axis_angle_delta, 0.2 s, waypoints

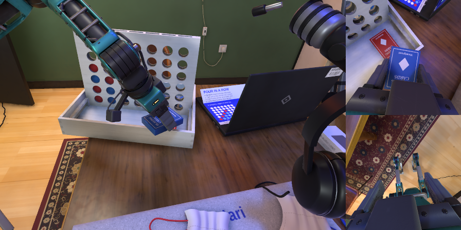R 347 15 205, 0 0 -100, 0 -100 0, 94. L 473 542 110, 15 48 -86, 95 -30 0, 65. Camera 750 167 454, -44 68 -58, 81 58 6

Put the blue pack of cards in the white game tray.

right position: 0.0 0.0 0.0
left position: -11.2 1.8 -1.0; rotation: -0.01 0.00 1.00 43.3; gripper: 5.5
